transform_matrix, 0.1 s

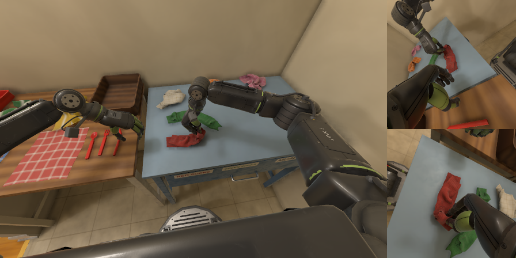R 461 -81 878, -16 -45 -88, 29 83 -48, 0, tips 15 39 124, 22 53 126, 2 50 126, -13 47 122, -28 48 109. L 436 198 923, -1 0 -100, -9 100 1, 44, tips 15 -17 124, 21 -76 126, 4 -76 125, -13 -77 122, -28 -79 109. Base. Head -8 52. Camera 98 -9 1374, 61 -9 -79, -14 -99 0
right matrix: -0.943 0.294 -0.158 0.461 0.334 0.828 -0.451 -0.081 -0.002 -0.478 -0.879 0.878; gripper: 0.000; thumb: 0.015 0.039 0.124; index: 0.022 0.053 0.126; middle: 0.002 0.050 0.126; ring: -0.013 0.047 0.122; little: -0.028 0.048 0.109
left matrix: -0.996 -0.090 -0.011 0.436 -0.090 0.996 0.005 0.198 0.011 0.006 -1.000 0.923; gripper: 0.044; thumb: 0.015 -0.017 0.124; index: 0.021 -0.076 0.126; middle: 0.004 -0.076 0.125; ring: -0.013 -0.077 0.122; little: -0.028 -0.079 0.109
base: 0.000 0.000 0.000
head: -0.141 0.909

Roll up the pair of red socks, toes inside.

right matrix: -0.948 0.255 -0.188 0.460 0.317 0.762 -0.565 -0.082 -0.001 -0.596 -0.803 0.882; thumb: 0.021 0.082 0.098; index: 0.018 0.027 0.113; middle: 0.006 0.035 0.118; ring: -0.013 0.048 0.122; little: -0.028 0.049 0.109
